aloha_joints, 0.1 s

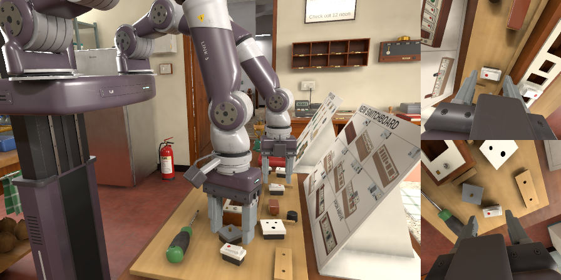R joints 5 66 5 95 -1 14 -75, 464 -223 78, -1 0 -100, 94 -33 -1, 58. L joints -13 67 28 50 0 36 -69, 537 83 63, 0 0 -100, -99 -15 0, 54. Torso joints 869. Base. Camera 551 -662 363, -26 93 -24, 96 26 -3
[-0.219, 1.168, 0.482, 0.871, -0.005, 0.622, -1.196, 0.57, 0.082, 1.152, 0.081, 1.666, -0.015, 0.248, -1.305, 0.61, 0.869, 0.000, 0.000, 0.000]

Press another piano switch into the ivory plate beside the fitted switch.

[-0.219, 1.228, 0.470, 0.832, -0.005, 0.611, -1.195, 0.57, 0.082, 1.152, 0.081, 1.666, -0.014, 0.248, -1.305, 0.61, 0.869, 0.000, 0.000, 0.000]
